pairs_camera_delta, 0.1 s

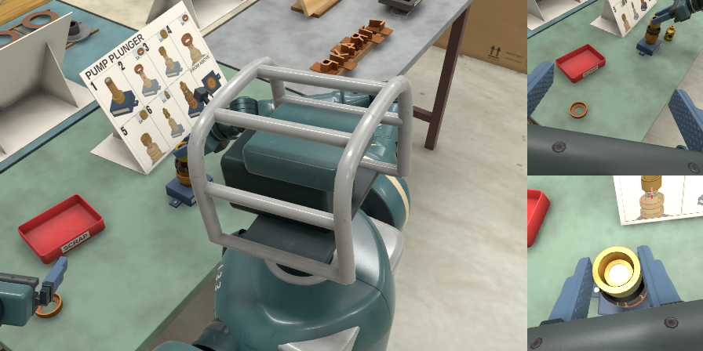R -185 -68 1361, -70 29 66, 38 -63 68, 42. L -349 121 830, 0 -33 94, 99 14 5, 110. Base. Camera 1027, -1 -73 -69

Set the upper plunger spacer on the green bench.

R: position x=-7 y=-14 z=-25 rotation rx=+0.0 ry=-0.9 rz=-0.8 grip=-10 | L: position x=+0 y=+0 z=+0 | base forward=+0 left=+0 turn_left=+0.0
